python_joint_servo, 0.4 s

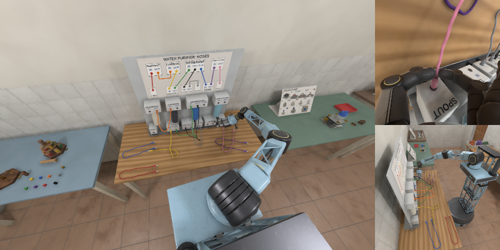R joints 71 103 72 58 -52 65 -115, 728 -413 855, 23 55 -80, -4 83 56, 5, tips 0 -16 158, 30 125 157, 0 12 160, -30 119 162. Torso joints 741. Base. Head -16 50. Camera 14 181 1888, 62 -18 -77, -28 -96 0
arm.servo_j([1.245, 1.804, 1.258, 1.012, -0.914, 1.142, -2.014])
arm.gripper.move(0.005)
arm.move_thumb(0.000, -0.016, 0.158)
arm.move_index(0.030, 0.125, 0.157)
arm.move_middle(0.000, 0.012, 0.160)
arm.move_ring(-0.030, 0.119, 0.162)
torso.move(0.741)
base.move(0.000, 0.000, 0.000)
head.move(-0.279, 0.873)

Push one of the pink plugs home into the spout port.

arm.gripper.move(0.000)
arm.move_thumb(0.000, -0.013, 0.158)
arm.move_index(0.030, 0.125, 0.156)
arm.move_middle(0.000, 0.005, 0.160)
arm.move_ring(-0.030, 0.124, 0.157)
